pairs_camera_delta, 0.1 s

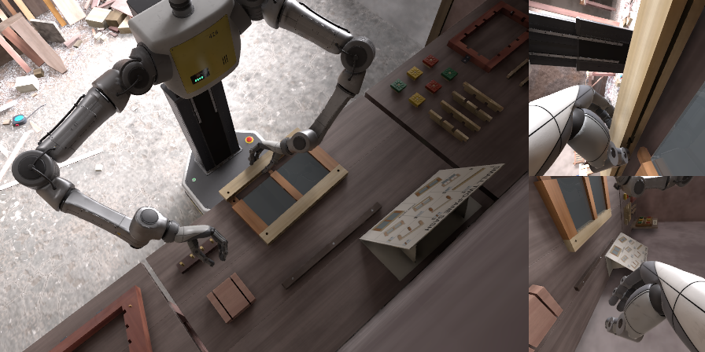R -145 246 1190, 49 85 22, 83 -53 20, 18, tips 16 33 134, 25 68 135, 6 68 135, -11 68 131. L -17 -40 1549, -47 75 46, 66 65 -39, 41, tips 14 -23 134, 25 -80 135, 6 -80 135, -11 -73 131. Base. Camera 1388, -8 -45 -89

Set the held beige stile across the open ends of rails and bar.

R: position x=+0 y=+0 z=+0 grip=+1 thumb thumb_x=+0 thumb_y=+0 thumb_z=+0 index index_x=+0 index_y=+0 index_z=+0 middle middle_x=+0 middle_y=+0 middle_z=+0 | L: position x=+17 y=+17 z=-11 rotation rx=-0.2 ry=+0.5 rz=+0.0 grip=-15 thumb thumb_x=+4 thumb_y=-32 thumb_z=-10 index index_x=-2 index_y=+21 index_z=-5 middle middle_x=+0 middle_y=+14 middle_z=-4 | base forward=+0 left=+0 turn_left=+0.0
